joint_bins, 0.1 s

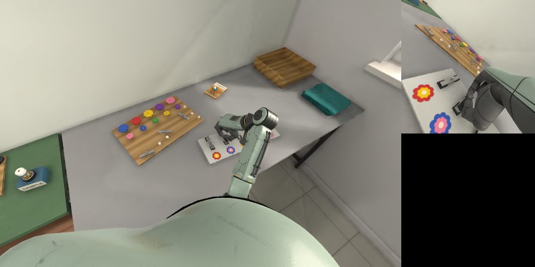R joints 1 21 98 41 -101 -59, 600 129 27, 2 8 -100, 30 95 8, 0, tips 22 46 127, 25 65 130, 8 54 76, -14 52 67. Torso joints 570. Base. Head 24 54. Camera 97 30 740, 54 24 -81, 41 -91 0

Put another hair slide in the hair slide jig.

128 129 129 128 126 129 0 129 127 129 127 129 129 128 128 128 128 128 128 128 128 128 128 128 128
